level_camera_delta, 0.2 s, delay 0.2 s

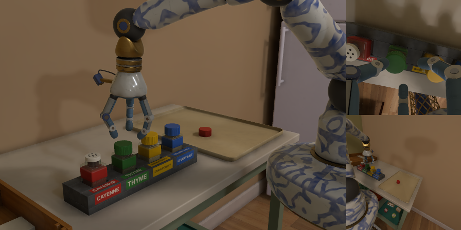R -108 303 857, -5 100 1, 84 3 53, 54, tips 0 -35 147, 30 17 146, -30 18 146. Base. Camera 444, 0 29 96, 100 0 0

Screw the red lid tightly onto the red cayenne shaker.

R547479577513457532501t500500500i500500500m500500500 B500500500
